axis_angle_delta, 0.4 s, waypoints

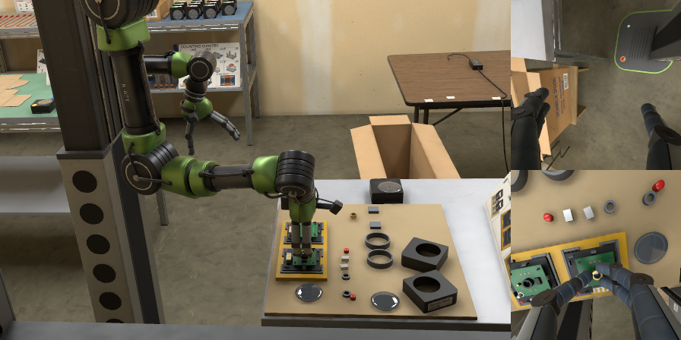R 423 -263 989, 1 -1 -100, -10 -100 0, 6, tips 0 -13 144, 12 8 146, -12 11 146. L 137 220 1031, 34 0 -94, -94 0 -34, 126, tips 0 75 145, 12 -74 147, -12 -74 147. Base. Camera 489 -1397 1762, -13 88 -45, 99 11 -6

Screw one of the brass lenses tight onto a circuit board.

right position: 0.1 0.0 0.0; rotation: 0.01 0.01 -1.00 28.6; gripper: 0.0; thumb: 0.0 0.4 -0.1; index: 0.0 -0.5 -0.1; middle: 0.0 -0.3 -0.1
left position: 0.0 0.0 0.0; rotation: -0.20 -0.98 0.02 0.1
base: 0.0 0.0 0.0
